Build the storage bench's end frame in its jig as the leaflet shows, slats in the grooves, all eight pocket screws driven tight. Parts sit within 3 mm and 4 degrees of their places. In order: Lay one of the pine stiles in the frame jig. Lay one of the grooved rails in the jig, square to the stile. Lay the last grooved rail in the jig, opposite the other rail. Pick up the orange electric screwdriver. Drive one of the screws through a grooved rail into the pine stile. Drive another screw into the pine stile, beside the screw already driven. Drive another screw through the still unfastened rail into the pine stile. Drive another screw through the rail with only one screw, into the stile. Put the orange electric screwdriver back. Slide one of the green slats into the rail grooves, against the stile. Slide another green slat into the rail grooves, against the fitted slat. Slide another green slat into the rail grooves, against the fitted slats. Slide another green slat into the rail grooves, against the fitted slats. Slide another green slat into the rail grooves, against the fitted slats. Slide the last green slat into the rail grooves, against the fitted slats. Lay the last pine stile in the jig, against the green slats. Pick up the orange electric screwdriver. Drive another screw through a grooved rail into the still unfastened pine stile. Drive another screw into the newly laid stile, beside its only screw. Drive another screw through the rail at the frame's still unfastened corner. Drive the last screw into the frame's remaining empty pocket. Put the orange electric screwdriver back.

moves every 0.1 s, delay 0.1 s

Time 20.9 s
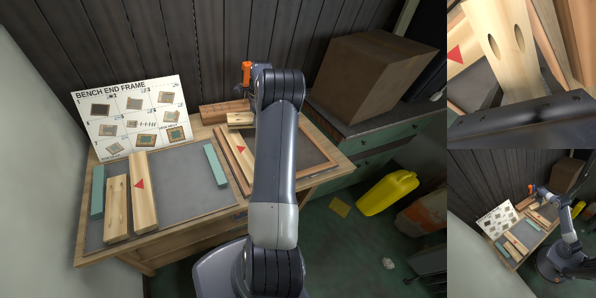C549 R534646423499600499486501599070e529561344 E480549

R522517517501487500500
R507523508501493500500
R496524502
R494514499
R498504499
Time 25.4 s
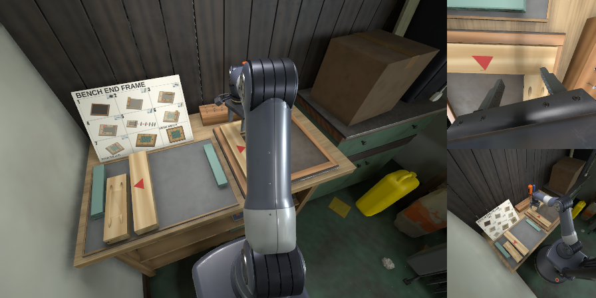C549 R510644407499600499435500576073e518549332 E480549

R453497462500484501500
R453497462500484501500
R452497462500484500500
R453498463500485500500
R453499463499485501500
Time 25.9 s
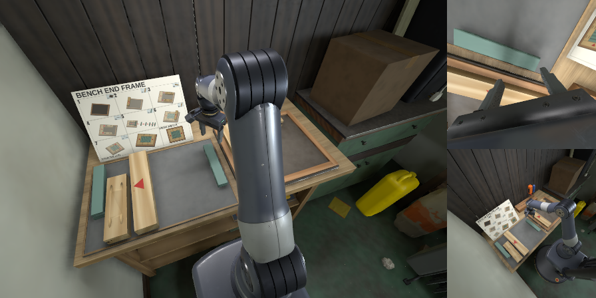C549 R483642386500600499415500553073e508541319 E480549

R453500463499485501500
R453500463500485500500
R452501462500484500500
R453501462500484501500
R454502463499484501500
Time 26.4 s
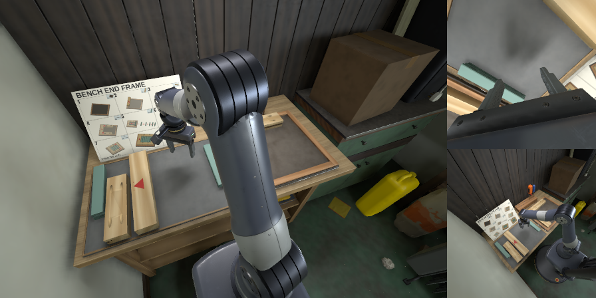C549 R457643366501600499403501526073e498538309 E480549

R452502462499484501500
R452503462500484501500
R453503462500485501500
R453503463500485500500
R453503463500484500500
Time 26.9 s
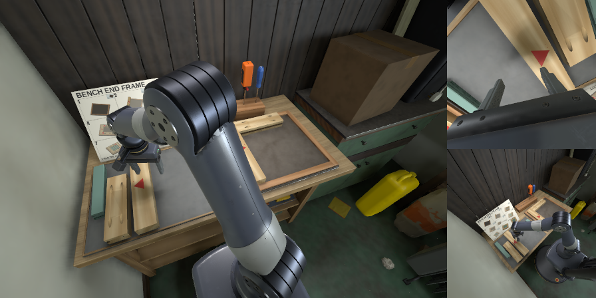C549 R431644345500600499400500496073e487540302 E480549

R454504463500484501500
R459507467499486501500
R467512473499489501500
R479520484500493501500
R491523493
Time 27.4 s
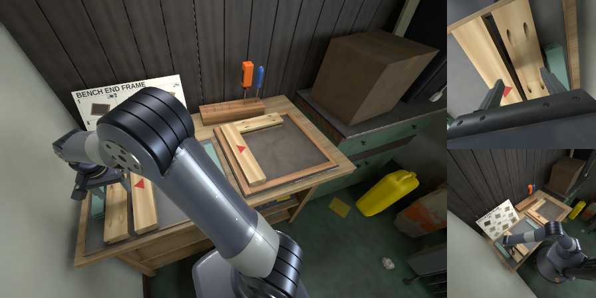C549 R408648327501600499405500469073e473546297 E480549

R498516498
hold
hold
R502499500500500500500
R501500500500500500504
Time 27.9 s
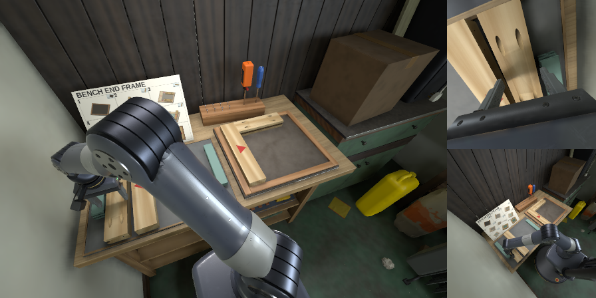C549 R405655325500600499406500467073e469549297 E480549

R501504500
R501509501
R502512501
R502512500
R501511500
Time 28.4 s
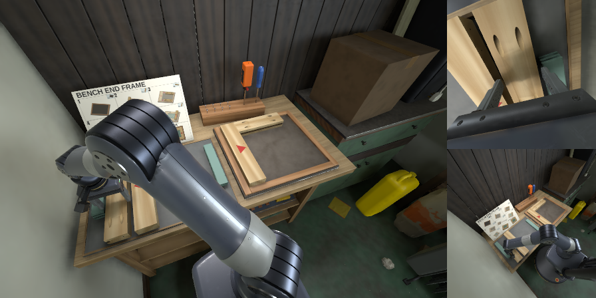C549 R405659325500600499406500467077e468551298 E480549

R501510500
R505506501
R508506502
hold
hold
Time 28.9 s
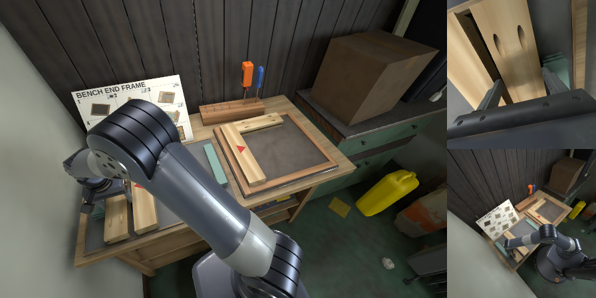C549 R406662326498600499406498467076e468551299 E480549

R503505500
hold
R503508500
R503510500
R503510500
R503510500501500497460
R503510500501500496460
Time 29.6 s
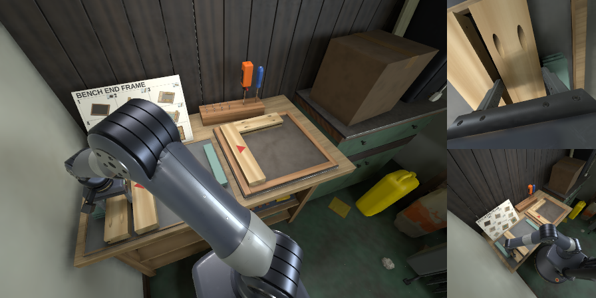C549 R406662326497600498406497467076e468551299 E480549

R503510500501500496460
R503509500501500496490
R503509500501500496490
R502509500501500497490
hold
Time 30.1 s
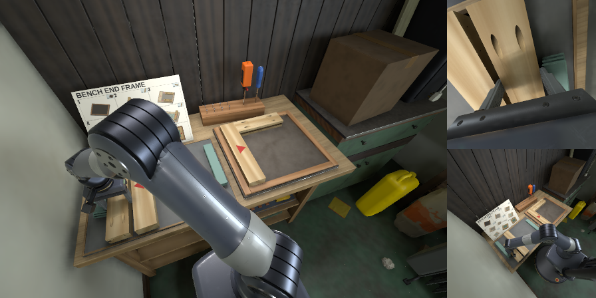C549 R406662326497600498406497467070e468551299 E480549

hold
hold
hold
R502500499501500497510
R502490499501500497508
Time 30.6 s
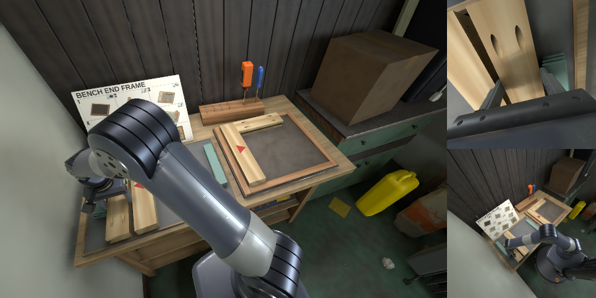C549 R406662326498600498406497467070e468551299 E480549

R501482499
R501478500
R502486500
hold
R501499500
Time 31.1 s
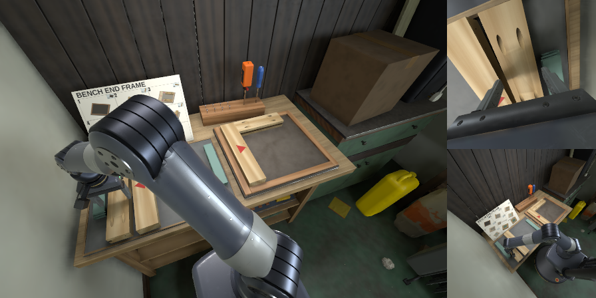C549 R407655326500600499406500467078e470549297 E480549

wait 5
R501500501
hold
hold
hold
R505501489
R508504479
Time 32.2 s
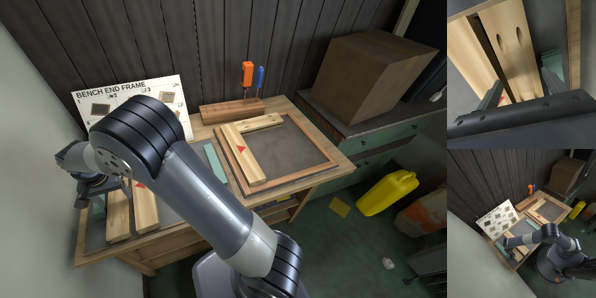C549 R407655326500600499406500467078e470549297 E480549

R507507480
R505509486
R503512492
R502513497
R501514500
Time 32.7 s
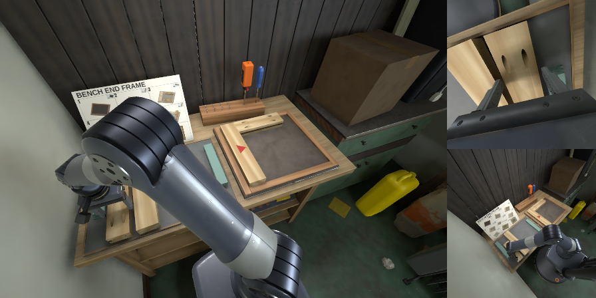C549 R410659318500600500406500467078e470548294 E480549

R501513500
R501507500
R501502500
hold
R501499500500500500460
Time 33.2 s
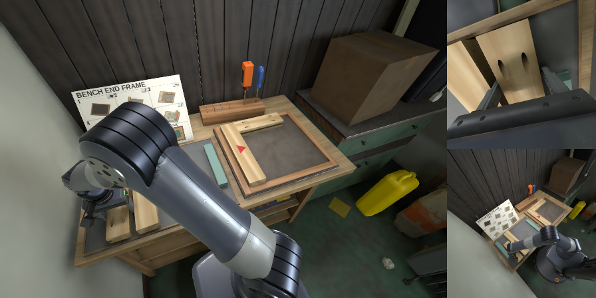C549 R410665318500600499406500467078e468550295 E480549

R501499500500500500460
R501499500500500500460
R501499500500500500490
R501499500500500500490
R501499500500500500490
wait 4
R501485500
R502471501
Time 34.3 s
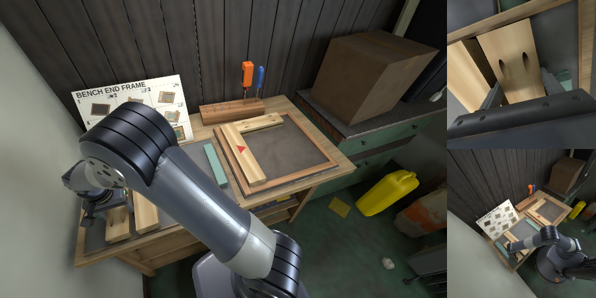C549 R410665318501600499406500467070e468550295 E480549

R506462506500502501500
R512461513500504501500
R522470527500508500500
R532483539500512500500
R538491546501514500500
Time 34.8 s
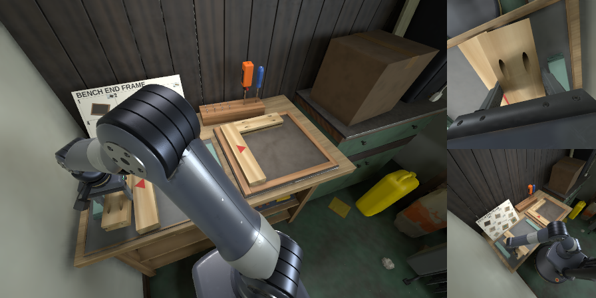C549 R415648324500600499404500473070e478543295 E480549

R540492547501514500500
R542492546501514500500
R545493545501515500500
R548494541501515500500
R550496538500515499500
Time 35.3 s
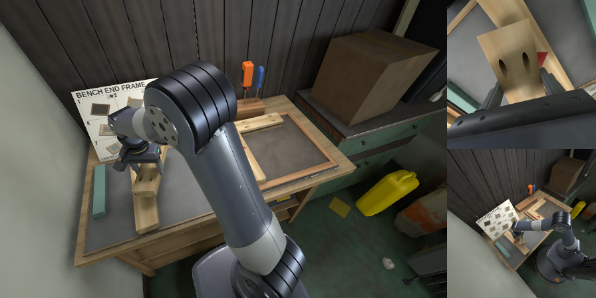C549 R436644349499600499400499501070e490539303 E480549

R553497536500516499500
R554497532501515500500
R557497529501515500500
R557498526501516499500
R559499523501516499500
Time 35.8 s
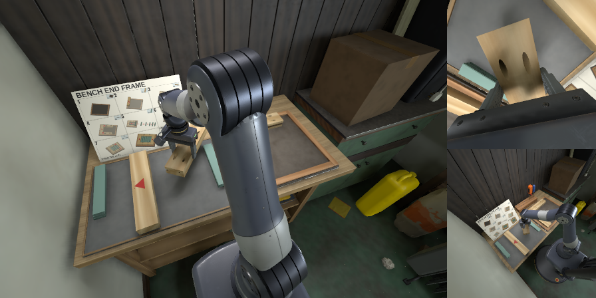C549 R464643368499600499404499529070e502537309 E480549

R560498519501516500500
R562498515500516500500
R562498511500516499500
R564499507500516499500
R564500503501516499500
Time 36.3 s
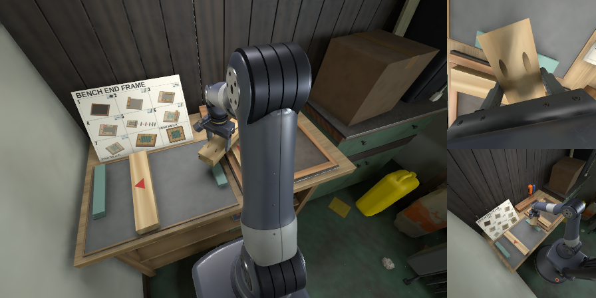C549 R497643378499600499418500557070e515536312 E480549

R562501499501516499500
R563501495500517499500
R562503491500517499500
R562504487500517499500
R560505484500516499500
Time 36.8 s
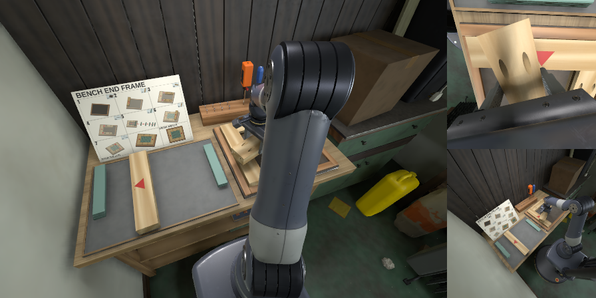C549 R531644378499600499440500580070e527535311 E480549

R556507483500515499500
R546512484500513499500
R531519485500510499500
R513525489500506499500
R500525493
